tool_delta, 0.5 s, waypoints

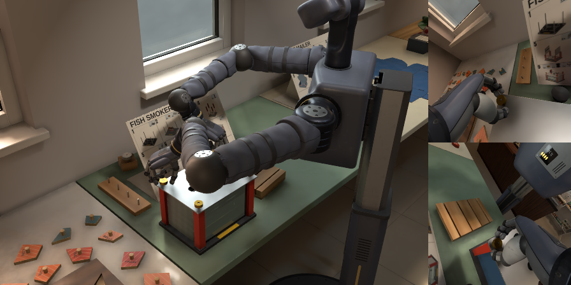R -11 876 1354, 0 100 0, 99 0 -17, 33, tips 15 23 125, 24 70 125, 6 71 125, -10 40 66, -22 39 60. L -166 877 1200, 0 100 0, 99 0 -13, 33, tips 15 -23 124, 24 -71 125, 7 -70 125, -10 -40 66, -22 -39 60. Base. Camera 1062, -1 53 85, 100 1 0

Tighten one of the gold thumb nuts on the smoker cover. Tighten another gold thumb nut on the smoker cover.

R500500500500500501488t500507500i499495500m500494500r500500500l500500500 L501500499500500501489t500495500i500505500m500506500r500500500l500500500 B500500500
